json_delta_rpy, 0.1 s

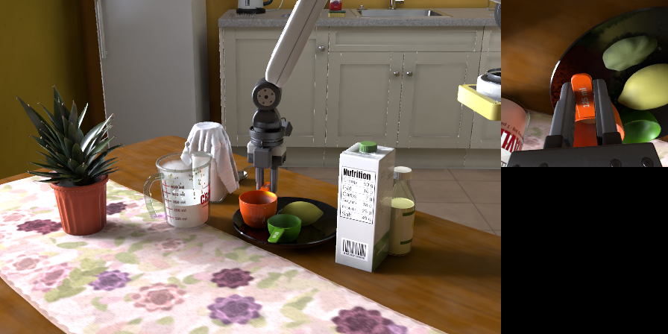R 560 -63 823, 0 0 -100, -94 35 0, 16. Camera 650 1043 1265, -5 -94 -34, -100 6 -1

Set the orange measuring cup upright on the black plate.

{"arm": {"position": {"x": 0.2, "y": 0.0, "z": -1.2}, "grip": 0.00}}
